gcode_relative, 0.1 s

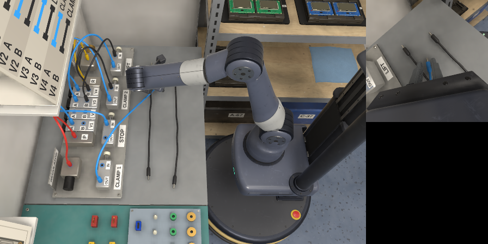R 476 -191 39, -24 -54 -81, -91 41 0, 23. Base. Camera 426 545 1073, -4 -48 -88, -100 1 4

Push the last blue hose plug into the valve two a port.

G91 G1 X0.7 Y1.2 Z-5.0
